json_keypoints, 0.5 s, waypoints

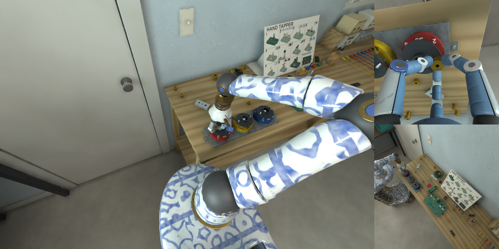R 332 -150 80, 1 -1 -100, 59 81 0, 18, tips 0 -16 145, 16 8 146, -15 10 145. Base. Head -22 55. Camera 7 124 676, 53 -21 -82, -37 -93 0
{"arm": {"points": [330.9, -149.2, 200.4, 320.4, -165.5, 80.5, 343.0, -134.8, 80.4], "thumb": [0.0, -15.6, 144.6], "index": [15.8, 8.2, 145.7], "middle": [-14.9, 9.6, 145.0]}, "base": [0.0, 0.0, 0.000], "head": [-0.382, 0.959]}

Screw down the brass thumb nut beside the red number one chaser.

{"arm": {"points": [328.5, -147.4, 200.1, 317.6, -145.5, 80.1, 340.2, -151.2, 80.2], "thumb": [0.0, -2.6, 137.6], "index": [-6.2, -3.0, 132.7], "middle": [4.1, -3.3, 133.0]}, "base": [-0.1, 0.0, 0.000]}
